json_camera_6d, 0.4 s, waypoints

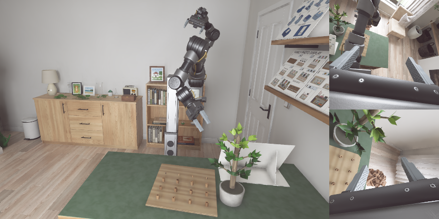R 205 83 1057, 46 80 -39, 25 -54 -81, 77. L 202 -580 1472, -41 77 -50, -91 -41 11, 110. Base. Camera 1627, 1 -96 -29
{"right": {"position": [0.205, 0.083, 1.057], "rotation": [0.853, -0.272, 0.445, 0.249, -0.537, -0.806], "gripper": 0.077}, "left": {"position": [0.202, -0.580, 1.472], "rotation": [0.120, -0.495, -0.860, -0.906, -0.409, 0.109], "gripper": 0.110}, "base": [0.000, 0.000, 0.000]}

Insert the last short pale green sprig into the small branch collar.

{"right": {"position": [0.183, 0.083, 1.045], "rotation": [0.864, -0.250, 0.437, 0.252, -0.538, -0.804], "gripper": 0.077}, "left": {"position": [0.201, -0.579, 1.470], "rotation": [0.120, -0.494, -0.861, -0.906, -0.409, 0.108], "gripper": 0.110}, "base": [0.000, 0.000, 0.000]}
